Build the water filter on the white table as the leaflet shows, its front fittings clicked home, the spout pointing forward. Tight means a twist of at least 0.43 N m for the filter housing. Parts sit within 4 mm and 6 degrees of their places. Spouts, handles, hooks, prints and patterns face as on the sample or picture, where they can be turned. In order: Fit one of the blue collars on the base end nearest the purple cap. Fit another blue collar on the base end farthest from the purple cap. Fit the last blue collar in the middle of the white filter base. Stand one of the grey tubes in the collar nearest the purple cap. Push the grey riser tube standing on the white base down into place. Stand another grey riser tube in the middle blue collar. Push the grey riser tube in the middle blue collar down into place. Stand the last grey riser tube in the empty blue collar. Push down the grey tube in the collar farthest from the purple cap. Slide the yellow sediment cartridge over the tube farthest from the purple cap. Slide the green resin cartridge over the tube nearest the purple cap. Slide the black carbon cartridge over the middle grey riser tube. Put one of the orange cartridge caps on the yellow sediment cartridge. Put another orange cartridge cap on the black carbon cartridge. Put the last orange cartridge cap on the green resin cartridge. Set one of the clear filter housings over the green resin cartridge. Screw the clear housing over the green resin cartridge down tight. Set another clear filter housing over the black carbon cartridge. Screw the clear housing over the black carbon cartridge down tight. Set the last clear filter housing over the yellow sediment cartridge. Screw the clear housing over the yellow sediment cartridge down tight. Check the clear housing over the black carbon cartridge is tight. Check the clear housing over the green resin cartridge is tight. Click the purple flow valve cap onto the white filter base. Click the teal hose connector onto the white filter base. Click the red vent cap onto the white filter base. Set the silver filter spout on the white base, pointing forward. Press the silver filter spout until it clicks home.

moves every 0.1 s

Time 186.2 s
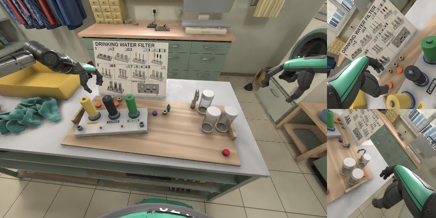C547 R595569331500600500461500592068t515505624i524589625m506589625r490540566l478539560e627536230 L415589367490599503468500405043t515480624i523423625m506423625r490460565l479461559e377539266 E507545

L469523524499493497500t500503500i500501500m500501500r500500501l500500501
L474535519499492497500
L482543514500492497500
L488547509500493497500
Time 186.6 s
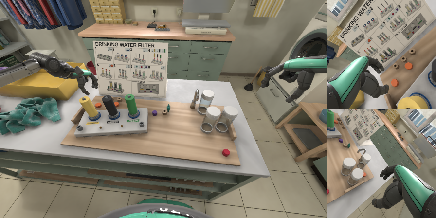C547 R595569331500600500461500592068t515505624i524589625m506589625r490540566l478539560e627536230 L404602376495600501478500402043t515482624i524424625m506424625r490460566l479461560e380544271 E507545

L494544504499493497500
L497539502500494498500e505508505
L499531501500495498500
L499523500500496498500
